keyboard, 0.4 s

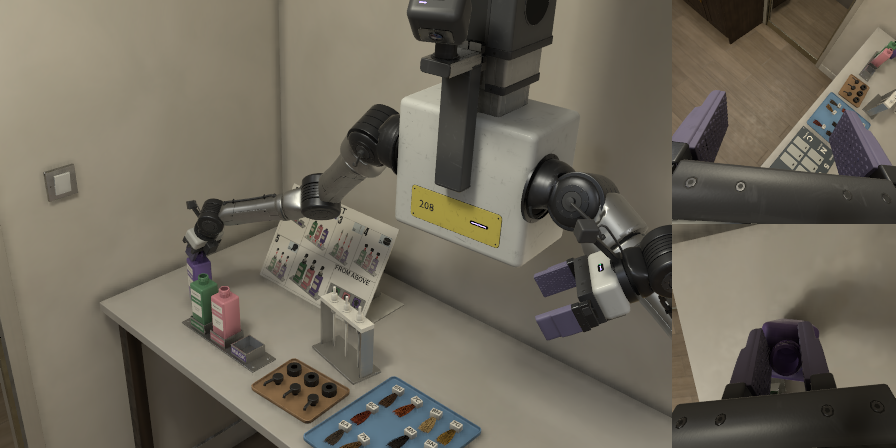R -384 1152 2018, -38 85 38, 71 0 71, 27. L 302 626 960, -84 51 18, 19 -3 98, 94. Base. Camera 1313, 0 46 89, 100 -1 0

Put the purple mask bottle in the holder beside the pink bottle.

R> r7 x5
